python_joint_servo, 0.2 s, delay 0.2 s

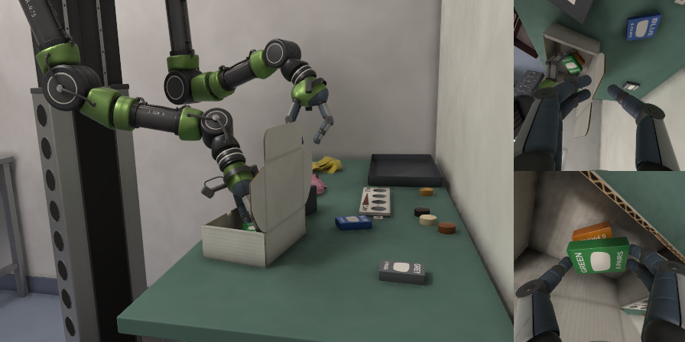R joints -37 10 68 -40 -56 -86, 522 57 44, 16 24 -96, -83 56 0, 78, tips 0 -48 146, 12 47 147, -12 47 147. L joints 10 -4 113 4 -62 -146, 539 231 223, 25 -39 -89, 84 55 -1, 23, tips 0 21 145, 12 -20 147, -12 -20 147. Torso joints 781. Base. Camera 1206 -639 374, -68 70 -20, 72 69 -4
right.servo_j([-0.651, 0.183, 1.192, -0.703, -0.983, -1.505])
right.gripper.move(0.078)
right.move_thumb(0.000, -0.048, 0.146)
right.move_index(0.012, 0.047, 0.147)
right.move_middle(-0.012, 0.047, 0.147)
left.servo_j([0.166, -0.071, 1.974, 0.076, -1.087, -2.552])
left.gripper.move(0.023)
left.move_thumb(0.000, 0.021, 0.145)
left.move_index(0.012, -0.020, 0.147)
left.move_middle(-0.012, -0.020, 0.147)
torso.move(0.781)
base.move(0.000, 0.000, 0.000)

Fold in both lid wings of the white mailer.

right.servo_j([-0.651, 0.172, 1.246, -0.685, -1.016, -1.538])
right.gripper.move(0.084)
right.move_thumb(0.000, -0.051, 0.146)
right.move_index(0.012, 0.049, 0.147)
right.move_middle(-0.012, 0.050, 0.147)
left.gripper.move(0.024)
